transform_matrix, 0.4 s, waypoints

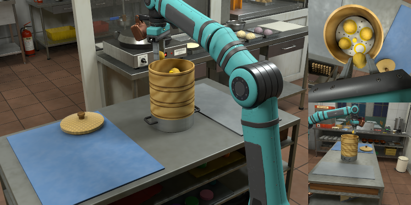R 704 -58 298, 0 0 -100, -44 90 0, 37. Base. Camera -434 774 736, 75 -52 -42, -59 -81 -4
matrix: -0.896 -0.444 0.005 0.704 -0.444 0.896 0.001 -0.058 -0.005 -0.001 -1.000 0.298; gripper: 0.037
base: 0.000 0.000 0.000

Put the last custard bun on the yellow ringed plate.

matrix: -0.896 -0.444 0.005 0.704 -0.444 0.896 0.002 -0.058 -0.005 0.000 -1.000 0.235; gripper: 0.036
